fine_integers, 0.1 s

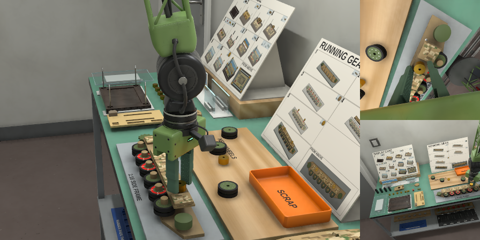R 800 -155 57, 0 0 -100, -79 -62 0, 34. Base. Camera 559 -1020 580, 25 89 -39, 96 -27 0
80025,-15546,5698,28228,-13722,-23,3407,0,0,0

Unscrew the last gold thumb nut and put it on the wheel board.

80098,-15569,5694,25498,-18306,-29,3406,1,-6,-1
